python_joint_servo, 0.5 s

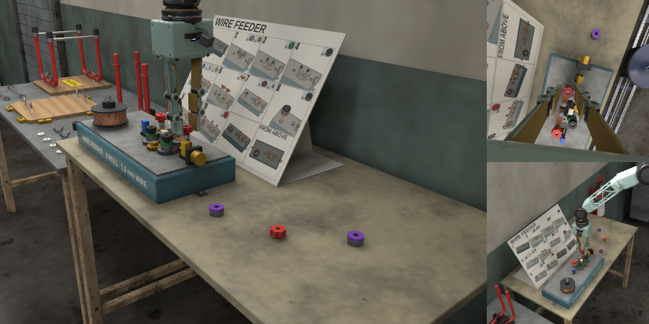R joints -19 47 86 0 47 -78, 862 291 965, 0 0 -100, -99 -12 0, 39. Torso joints 157. Base. Camera 309 -644 1308, 57 73 -38, 79 -61 1
arm.servo_j([-0.336, 0.826, 1.500, 0.001, 0.816, -1.354])
arm.gripper.move(0.039)
torso.move(0.157)
base.move(0.000, 0.000, 0.000)

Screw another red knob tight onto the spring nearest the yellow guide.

arm.servo_j([-0.336, 0.826, 1.499, 0.000, 0.817, -2.170])
